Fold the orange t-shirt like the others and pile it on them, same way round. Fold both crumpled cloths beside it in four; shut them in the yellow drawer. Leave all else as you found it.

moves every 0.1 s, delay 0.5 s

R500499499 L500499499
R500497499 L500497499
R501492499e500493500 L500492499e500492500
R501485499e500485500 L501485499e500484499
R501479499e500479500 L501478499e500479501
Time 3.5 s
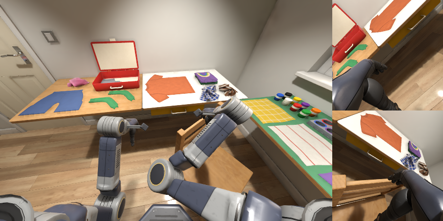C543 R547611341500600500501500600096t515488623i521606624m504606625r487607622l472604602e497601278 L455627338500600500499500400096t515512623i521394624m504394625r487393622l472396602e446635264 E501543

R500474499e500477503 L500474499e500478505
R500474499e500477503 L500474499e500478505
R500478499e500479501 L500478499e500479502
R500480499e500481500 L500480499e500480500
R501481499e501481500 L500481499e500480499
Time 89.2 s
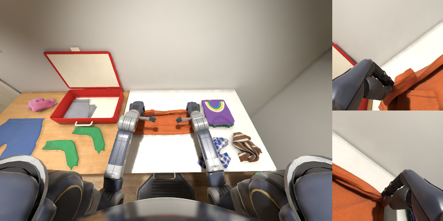C555 R536658362500590543500457590000t515540625i521550625m506549627r487547622l472549609e550634240 L460646350500594534501534406000t516462625i522450626m505451626r488453621l473451609e444634236 E500554

R499503496503500500500 L500513491
L500504497501500500500
hold
hold
hold
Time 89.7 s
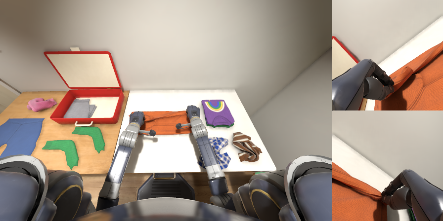C555 R536661359500585552500448585000t515540625i521549625m506549627r487547622l472549609e551634234 L460656340500591540500540409000t516462625i522450626m505451626r488453621l473451609e443630220 E500554

hold
hold
Rt505539478
Rt504529486i498487494m498493495r499505500l499505501 Lt503471486i498515493m499506496r499495501l498495501
Rt501504496i500505499m498509498r499517502l498513501 Lt501494496i499495500m498489500r500489501l498488502
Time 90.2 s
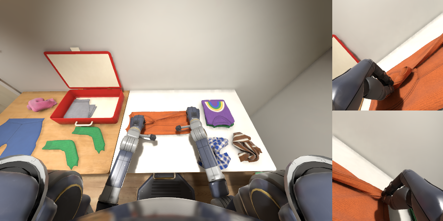C555 R535662358500584555500445584000t515540625i521549625m506549627r487547622l472549609e552633232 L460659338500591542500542409000t516462625i522450626m505451626r488453621l473451609e443629217 E500554

Rt501484500i501518501m498518499r499520500l499525501 Lt500513499i500483500m499481499r499481500l499479501
Rt502480500i503519500m500521499r500515500l500518500 Lt501518500i503481500r500484500
Rt501479501i502519499m500515500r501508498l501509499 Lt500520501i502482499m500486499r501491499l501491499
Rt500491500i500508499r501506499l502504498 Lt500509500i501492499m500492500r501492500l501493499
Rl501503499 Lt500502500i500498500m500496500
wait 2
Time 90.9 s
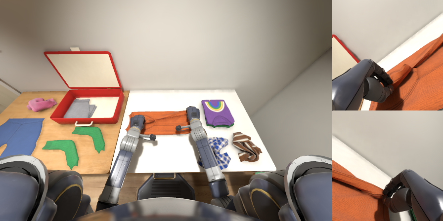C555 R535662358500584554500446584010t515535624i521560626m504561625r486564623l471566611e552633232 L460659338500591542500542409010t515465623i520440626m504439625r487439622l471436610e443629217 E500554

R500499499
hold
hold
L500499498
R500499498
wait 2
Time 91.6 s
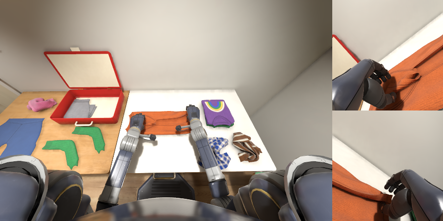C555 R535661359500584555500445584035t515522624i521572625m504572625r487572621l473574609e552633232 L460659338500591542500542409034t515478624i521429626m504428625r488428622l472426609e443629217 E500554

R500499499
R500498499t500500501 L500500499
R500498498t500500501 L500500498
Rt500501500
R500498498 L500499498
R500498498
R500498497 L500499498
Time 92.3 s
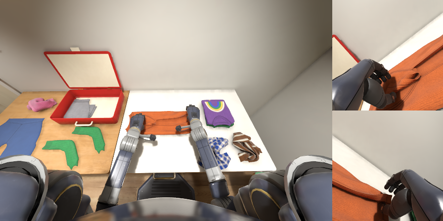C555 R535661358500584555500445584035t515522624i521572625m504572625r487572621l473574609e552633232 L460659338500591542500542409034t515478624i521429626m504428625r488428622l472426609e443629216 E500554

R500498496 L500498497
R500498496 L500498496
R500497496 L500498496
R500497495 L500497497
R500496495 L500496497
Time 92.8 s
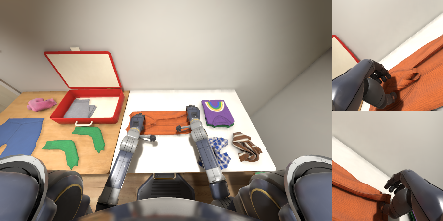C555 R535660357500584555500445584034t515523624i521572625m504572625r487572621l473574609e552633231 L460659338500591542500542409034t515478624i521429626m504428625r488428622l472426609e443629216 E500554

R501494496496500500500 L499495497497500500500
R501493496492500500500 L499493496494500500500
R501490495490500500500 L498490497493500500500
R502487494490500500500 L498487496493500500500
R502484494490500500500 L498485495493500500500
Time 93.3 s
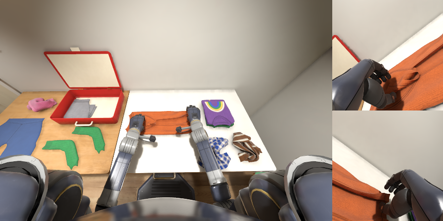C555 R535659355500584555500445584034t515523624i521572625m504572625r487572621l473574609e552633229 L460658336500591542500542409034t515478624i521429626m504428625r488428622l472426609e443628215 E500554

R502483493489500500500 L498483494492500500500
R503481493489500500500 L497481494492500500500
R503482493490500500500 L497481495493500500500
R502488494494500500500 L498488496496500500500
R501495497
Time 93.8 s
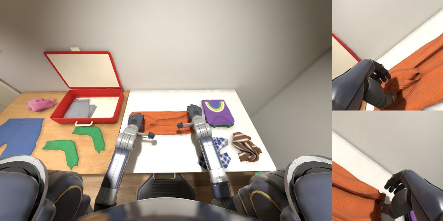C555 R536654352500591541500459591034t515523624i521572625m504572625r487572621l473574609e552633232 L459653334500595532501532405034t515478624i521429626m504428625r488428622l472426609e442630217 E500554

L500499499
hold
hold
hold
hold
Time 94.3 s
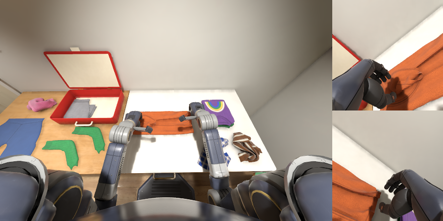C555 R537647349500597526500474597034t515523624i521572625m504572625r487572621l473574609e550634239 L458646331500598521500521402034t515478624i521429626m504428625r488428622l472426609e443632224 E500554

R500500500 L500499499
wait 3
R500500503499492499500t500501500i500501500r500497500l500497500 L507500498499500500500t500499500i500501500m500501500r500501500l500501500
R500500508497485498500t500508499i500497500m500499500 L514500498498500500500
R500499510497483498500t500503500i500498500m500497500 L517500498498500500500
R500500510497482499500t500507499i500497500m500498500 L517500498498500500500
R500500509498482499500t501515496i500493499m500495499 L517500498
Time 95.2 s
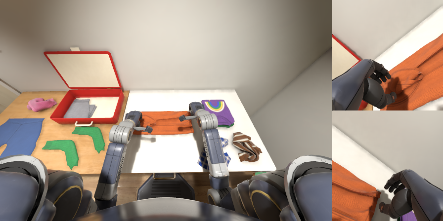C555 R537647349500597526500474597034t515523624i521572625m504572625r487572621l473574609e550634240 L458646331500598521500521402034t515478624i521429626m504428625r488428622l472426609e443632225 E500554

R501499508498482498500t500501500i500499500m500500501 L518501498498500500500
R500500508498482498500t500494501m500500501 L519501498
R500500508498482498500t499489502i500502501m500501501 L519501498498500500500
R500500507497483498500 L520501498
R499500506497483498500 L521501499498500500500
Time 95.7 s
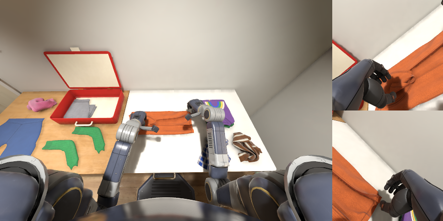C555 R537647354496598521472479594026t515529624i521569625m504569625r487569621l473571609e549634248 L465646331500598518501518402033t515477624i521430626m504429625r488429622l472427609e442632228 E500554

R499501506498482498500 L521502499
R500501506498482498500 L521502498498501500500
R499501505497483498500 L522502498498501500500
R499501504497483498500 L522502499498500500500
R499501503498482499500 L522502499
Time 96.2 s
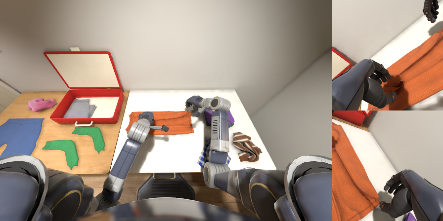C555 R537648358494599514442485580028t515525624i521568625m504569626r487569621l473571609e549632261 L476647330500599515501515401033t515477624i521430626m504429625r488429622l472427609e441633233 E500554

R499501503498482499500 L522502499499500500500
R499501502497483498500 L523502498498500500500
R499501501497484498500 L523502498498500500500
R499501500498489498500 L523503499
R498502499500493498500 L524504499499500500500
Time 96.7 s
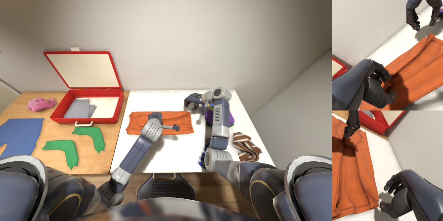C555 R537649361494600507418491557028t515525624i521568626m504569626r487569621l473571609e552628274 L488648330500599511500511401033t515477624i521430626m504429625r488429622l472427609e442634242 E500554

R497503499500496499500 L525504499
R497504499500497499500 L526504499499500499500
R498505499500496499500 L527505500498500499500
R498506499500496499500 L528506500
R498506499500497499500 L528506500499500500500
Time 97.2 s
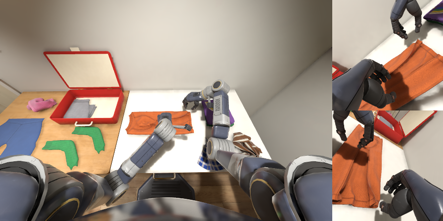C555 R536650362496600501406495533028t515525624i521568626m504569626r487569621l473571609e554622284 L501650329499600509501509400033t515477624i521430626m504429625r488429622l472427609e445634251 E500554

R498507499500496499500 L528506500
R498507499500496499500 L529507500499500500500
R498507499500496499500 L530507501
R498507499500497499500 L530507501499500499500
R499507499500497499500 L528507500
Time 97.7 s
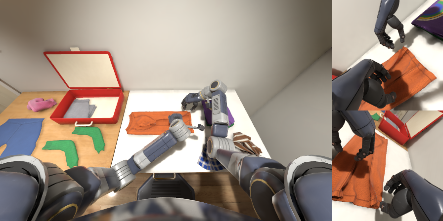C555 R535653362497600501403497525028t515525624i521568626m504569626r487569621l473571609e555621285 L516653329500600506501506400033t515477624i521430626m504429625r488429622l472427609e451632261 E500554

R499504499500498499500 L517504500
R499501499 L505500499500501500500
L499499499
hold
hold
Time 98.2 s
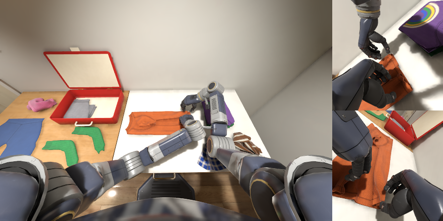C555 R534657362499600500402499519028t515525624i521568626m504569626r487569621l473571609e554621286 L532657330500600504501504400033t515477624i521430626m504429625r488429622l472427609e461627269 E500554

hold
hold
L498500499
hold
hold
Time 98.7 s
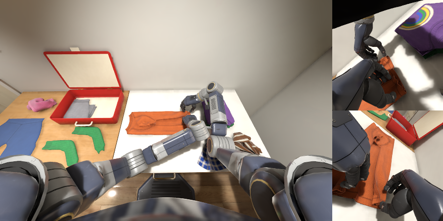C555 R534658362500600500402500517028t515525624i521568626m504569626r487569621l473571609e555620286 L535658330500600504500504400033t515477624i521430626m504429625r488429622l472427609e464626271 E500554

hold
R499504499 L500504499
R499508499 L501508499
R499509499 L501509499
R499508500 L501508499
R499507499 L500507499
R499505499 L500505499
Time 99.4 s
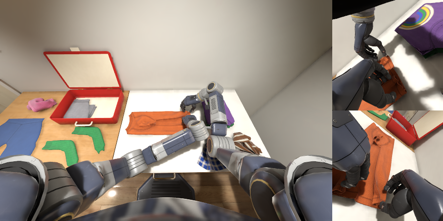C555 R534658362500600500402500518028t515525624i521568626m504569626r487569621l473571609e555620286 L535658330500600504500504400033t515477624i521430626m504429625r488429622l472427609e464626271 E500554

R499504499 L500504499
R499503499 L500503499
R499502499 L499503499
R499502499
Ri500501500 L499502500
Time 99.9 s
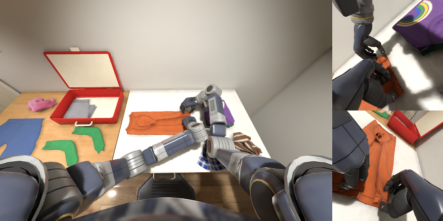C555 R534663362500600500402500517028t515525624i521568626m504569626r487569621l473571609e554621286 L535663330500600504500504400033t515477624i521430626m504429625r488429622l472427609e464626270 E500554

Lm500500501
hold
hold
Rt500504500i500496500m500494499r500496500l500495500 Lt500496500i500505500m500505500r500505500l500505500
R499502499
R498502499t500504500i500496500r500496500l500495500 L499502500t500496500i500505500m500505500r500506500l500505500
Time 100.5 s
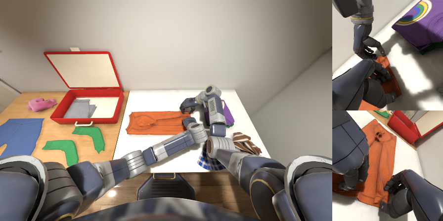C555 R534664362500600501402500518028t515525624i521567625m504569626r487569621l473571609e554621286 L536665330500600504500504400032t515477624i521430625m504430625r488429622l472427609e464627271 E500554

R498502499t500504500i500495500m500496500r500496500l500495500 Lt500496500i500506500m500505500r500506500l500505500
R498502499t500504500m500496500r500496500l500495500 Lt500496500i500506500m500505500r500505500l500505500
R498502499t500504500i500495500r500496500l500495500 L499502500t500496500i500506500m500505500r500506500l500505500
R498502499t500504500i500495500m500496500r500496500l500495500 Lt500496500i500507500m500505500r500506500l500505500
Rt500505500i500495500m500496500r500496500l500495500 Lt500495500i500507500m500505500r500506500l500505500
R498502499t500505500i500494500m500496501r500496500l500495500 L499502499t500495500i500507499m500505500r500506500l500506500
Rt500506500i500493500m500496501r500495500l500495500 Lt500495500i500508499m500505500r500506500l500506500
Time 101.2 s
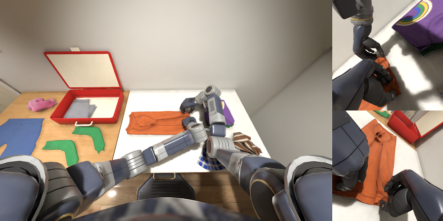C555 R533664362500600501402500518020t515528624i521564625m504562625r487564621l473565609e554621286 L536664331500600504500504400023t515473624i521435626m504435625r488436622l472433609e464626271 E500554

R498502499t500506500i500493499m500495500r500495500l500495500 L499502500t500494500i500508499m500505500r500506499l500506500
Rt500507500i500492499m500494500r500495500l500494500 Lt500493500i500507499m500506500r500506499l500506500
Rt501507499i500492498m500494499r500495500l500495500 Lt500492499i500508498m500506499r500505499l500506500
Rt501508499i500492498m500494499r500495500 Lt500497499m500507499l500505500
Rt501509499m500496499r500495500 Lt501488497i499507498m501504498r500502500
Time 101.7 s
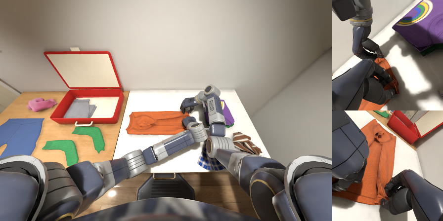C555 R533664362500600501402499518010t515532625i521559626m504556625r487558621l473557609e554621286 L536664331500600504500504400011t515468625i521443626m504443625r488444622l472441609e464626271 E500554

Rt502517494i498491496m500496497 Lt503474490i498513494m501507496
Rt504531486i497483492m501491495 Lt505461482i497520491m501509494
Rt506542477i497476488m502487493 Lt506458479i497523489m501511494
hold
Rt505538479i495476489m502489494
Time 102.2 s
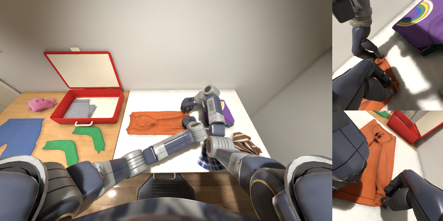C555 R532664362500600501402500518000t514537625i522552626m504550626r487550622l472549610e554621286 L536664331500600504500504400003t514467626i522449626m503448626r488452621l472450610e464626271 E500554

hold
hold
R499502499t506539478i496476488
R498500499 L498501499
R497495498 L496496499
